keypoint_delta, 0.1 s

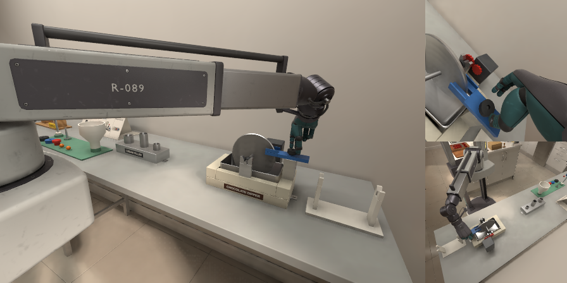R 294 233 663, 1 100 1, 30 -1 95, 43, tips 6 18 121, 24 76 123, 7 76 123, -9 32 78, -18 32 70. Base. Camera 416, 1 31 95, 100 -3 0

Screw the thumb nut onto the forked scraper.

R494501500497500495500500505t509495502i500501500m500501500r500500499l500500501
